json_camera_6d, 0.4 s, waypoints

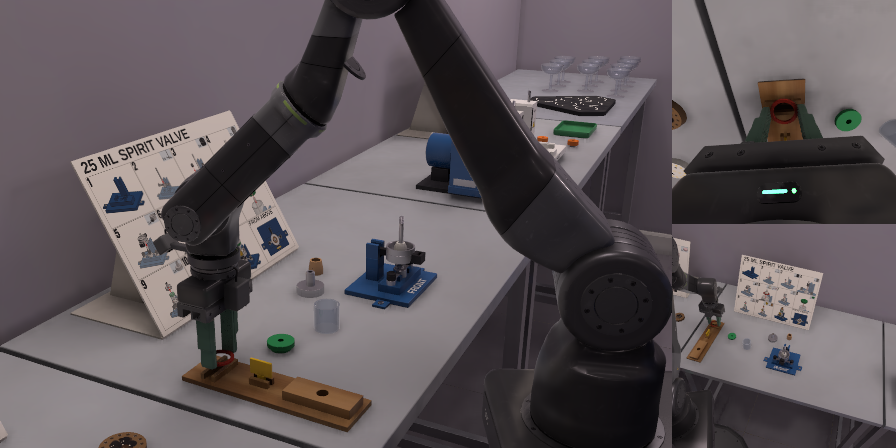R -163 177 1089, 0 94 34, 45 -30 84, 39. Base. Camera 578, 0 -94 -34
{"arm": {"position": [-0.163, 0.177, 1.089], "rotation": [-0.893, -0.155, 0.423, 0.451, -0.304, 0.839], "gripper": 0.039}, "base": [0.000, 0.000, 0.000]}

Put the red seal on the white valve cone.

{"arm": {"position": [-0.122, 0.115, 1.112], "rotation": [-0.893, -0.155, 0.422, 0.450, -0.305, 0.840], "gripper": 0.000}, "base": [0.000, 0.000, 0.000]}
